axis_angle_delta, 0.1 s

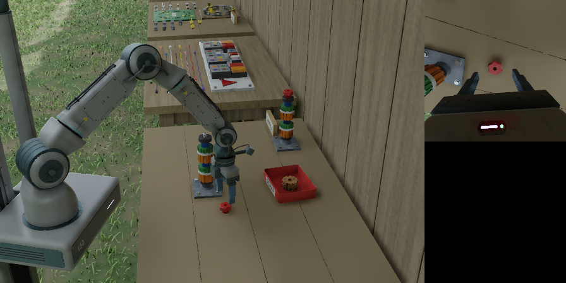R 480 352 72, 1 1 -100, 64 -77 0, 76. Base. Camera 787 -1048 1006, -21 86 -46, 97 23 -3

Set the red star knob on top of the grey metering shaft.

position: 0.0 0.0 -1.3; gripper: 6.4
base: 0.0 0.0 0.0
